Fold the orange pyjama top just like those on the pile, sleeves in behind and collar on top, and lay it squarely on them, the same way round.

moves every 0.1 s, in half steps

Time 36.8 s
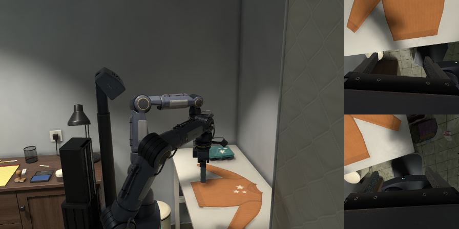C516 R529656562500600500491500400110e483598499 L527658667500600500491500400110e456593634

R497498499 L497498499
B501504504
B502513515
R498500501 B504526530
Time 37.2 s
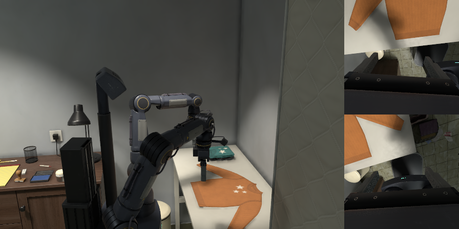C516 R530656567500600500493500400110e485598502 L525657672500600500493500400110e456593636

B506540546
B507551558
B508558566
B508562571
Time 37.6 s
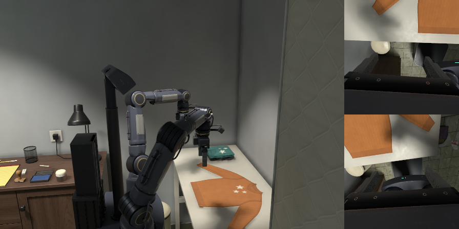C516 R531656605500600500511500401110e497598529 L508658708500600500511500401110e447593658

B508565574
B507563571
B507557565
B506550558
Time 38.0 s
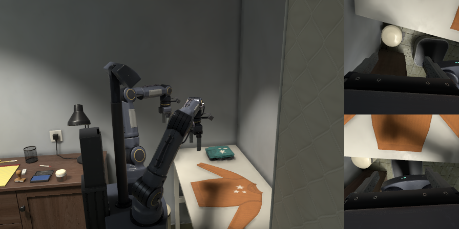C516 R524656649500600500530500405110e505598568 L480658745500600500530500405110e430593684

L501496493 B506540547
B504527531
B503513516
hold
